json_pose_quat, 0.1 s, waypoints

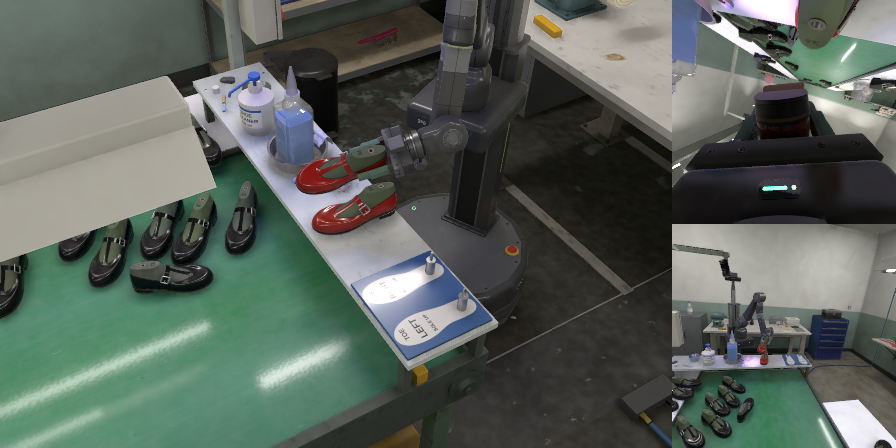R 611 -5 167, 68 -69 -25, 60 72 -36, 60. Base. Camera 1737 716 1243, -59 -42 -69, -57 82 -1
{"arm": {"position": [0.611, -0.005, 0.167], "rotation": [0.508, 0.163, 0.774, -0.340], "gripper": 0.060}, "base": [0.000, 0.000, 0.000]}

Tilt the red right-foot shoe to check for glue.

{"arm": {"position": [0.639, 0.076, 0.148], "rotation": [0.584, 0.216, 0.744, -0.242], "gripper": 0.050}}
